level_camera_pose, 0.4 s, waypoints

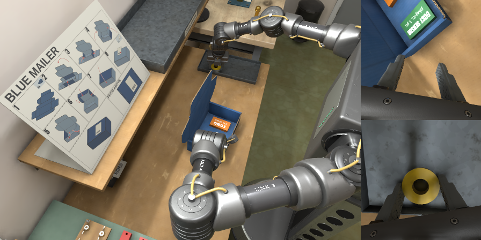R 200 1054 1150, 2 97 24, 99 0 -10, 55. L 100 913 532, -2 88 47, 15 47 -87, 52. Base. Camera 1073, 0 80 59, 100 0 0
R550764538502597524599500490055 L525728383498588547515547413052 B500500500

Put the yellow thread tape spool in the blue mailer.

R550760537502597525599500490052 L525728382499587550519549415049
